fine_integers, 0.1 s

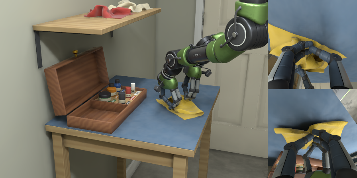R 300 -93 46, 14 19 -97, -64 77 6, 0, tips 0 -5 143, 12 7 145, -12 8 145. L 360 -41 16, -12 -13 -98, 89 -46 -5, 0, tips 0 0 136, 12 -6 141, -12 -6 141. Base. Camera 92 1270 559, 30 -90 -33, -95 -31 0
29963,-9325,4607,-9912,27690,1929,0,0,-523,14254,1152,708,14536,-1151,834,14528,36021,-4109,1567,26325,16066,-2699,0,0,-22,13567,1151,-618,14067,-1152,-584,14063,0,0,0

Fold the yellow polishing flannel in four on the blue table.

29950,-9325,4611,-9911,27688,1929,0,0,120,13973,1152,6,14236,-1151,134,14227,36022,-4086,1577,26322,16064,-2707,1950,0,1909,14552,1152,-1820,14666,-1151,-1836,14659,3,2,1
